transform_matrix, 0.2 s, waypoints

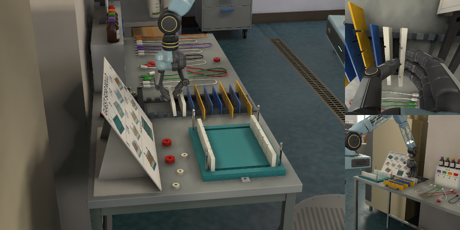R 749 55 945, 0 0 -100, 98 21 0, 6, tips 0 -16 176, 30 13 178, 0 13 178, -30 13 178. Base. Camera 571 1829 1736, 9 -89 -44, -100 -9 -2
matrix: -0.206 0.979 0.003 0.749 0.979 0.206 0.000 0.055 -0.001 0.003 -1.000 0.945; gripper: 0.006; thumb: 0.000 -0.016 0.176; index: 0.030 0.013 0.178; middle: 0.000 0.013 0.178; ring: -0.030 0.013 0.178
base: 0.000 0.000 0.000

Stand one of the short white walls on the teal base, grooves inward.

matrix: -0.205 0.979 0.003 0.746 0.979 0.205 0.000 0.059 -0.001 0.003 -1.000 0.971; gripper: 0.000; thumb: 0.000 0.007 0.164; index: 0.030 0.002 0.173; middle: 0.000 0.000 0.173; ring: -0.030 0.000 0.172
